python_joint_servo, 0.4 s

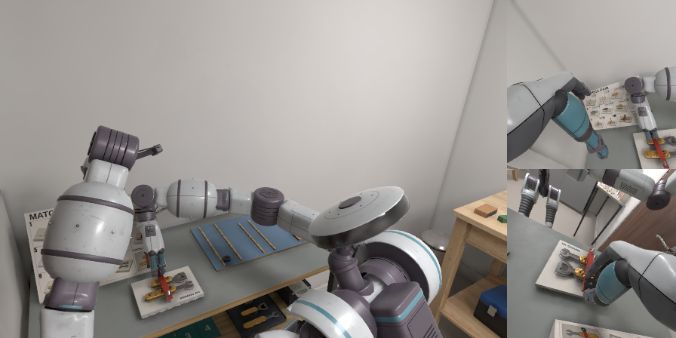R joints 131 -5 -86 49 128 -100 -94, 744 237 74, 0 -1 -100, -89 45 -1, 23, tips 21 34 154, 34 77 155, 9 76 155. L joints 144 68 -53 106 82 -96 38, 659 398 449, 24 -8 -97, -97 -4 -24, 119, tips 22 14 152, 30 -130 154, 6 -130 154. Torso joints 272. Base. Camera -163 690 884, 64 -65 -40, -70 -71 3
right.servo_j([2.281, -0.092, -1.504, 0.858, 2.227, -1.739, -1.639])
right.gripper.move(0.023)
right.move_thumb(0.021, 0.034, 0.154)
right.move_index(0.034, 0.077, 0.155)
right.move_middle(0.009, 0.076, 0.155)
left.servo_j([2.509, 1.183, -0.931, 1.848, 1.424, -1.684, 0.665])
left.gripper.move(0.119)
left.move_thumb(0.022, 0.014, 0.152)
left.move_index(0.030, -0.130, 0.154)
left.move_middle(0.006, -0.130, 0.154)
torso.move(0.272)
base.move(0.000, 0.000, 0.000)

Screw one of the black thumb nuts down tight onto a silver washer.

right.servo_j([2.310, 0.117, -1.558, 1.205, 2.174, -1.248, -0.988])
right.gripper.move(0.004)
right.move_thumb(0.023, 0.055, 0.148)
right.move_index(0.032, 0.066, 0.151)
right.move_middle(0.008, 0.069, 0.151)
left.servo_j([2.508, 1.185, -0.930, 1.848, 1.425, -1.683, 0.664])
